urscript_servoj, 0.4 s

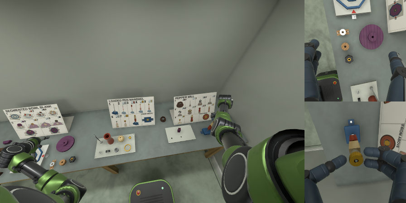R joints 39 42 37 -22 -107 -40, 499 -601 193, 7 1 -100, 100 0 7, 29, tips 0 -23 129, 12 22 131, -12 22 131. L joints 56 15 89 36 -70 101, 449 677 269, 15 34 -93, 97 -23 8, 126, tips 0 75 145, 12 -74 147, -12 -74 147. Torso joints 836. Base. Camera 111 -12 1037, 63 -9 -77, -15 -99 0
servoj([0.6816, 0.7301, 0.6492, -0.3889, -1.8749, -0.7032]) # right
rq_move(197) # right
set_thumb([0.000, -0.023, 0.129]) # right
set_index([0.012, 0.022, 0.131]) # right
set_middle([-0.012, 0.022, 0.131]) # right
servoj([0.9844, 0.2619, 1.5517, 0.6302, -1.2287, 1.7654]) # left
rq_move(0) # left
set_thumb([0.000, 0.075, 0.145]) # left
set_index([0.012, -0.074, 0.147]) # left
set_middle([-0.012, -0.074, 0.147]) # left
set_torso([0.836])
set_base([0.000, 0.000, 0.0000])

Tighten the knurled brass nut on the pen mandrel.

servoj([0.6410, 0.4881, 1.0651, -0.6342, -1.4477, -1.6990]) # right
set_index([0.012, 0.023, 0.131]) # right
set_middle([-0.012, 0.022, 0.130]) # right
